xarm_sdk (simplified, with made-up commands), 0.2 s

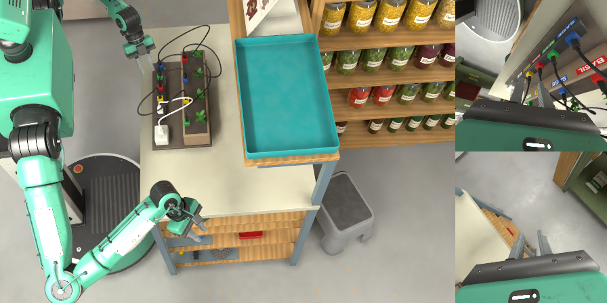R 484 -477 203, 38 -27 -89, -58 -82 1, 28. L 367 232 143, 17 -46 -87, 93 36 -1, 28. Base. Camera 512 -987 1649, 6 47 -88, 99 -15 -1
right.set_servo_cartesian([484.4, -476.7, 202.8, 179.4, -27.7, -34.8])
right.set_gripper_position(214)
left.set_servo_cartesian([366.7, 232.2, 142.9, -179.4, 29.3, 111.6])
left.set_gripper_position(220)
base.move(0.0, 0.0, 0.0)

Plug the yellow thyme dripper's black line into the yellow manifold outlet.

right.set_servo_cartesian([484.2, -476.9, 202.6, 179.5, -27.7, -34.9])
left.set_servo_cartesian([362.3, 251.4, 205.1, -179.5, 26.5, 111.6])
left.set_gripper_position(350)
base.move(-0.1, -0.1, 0.0)
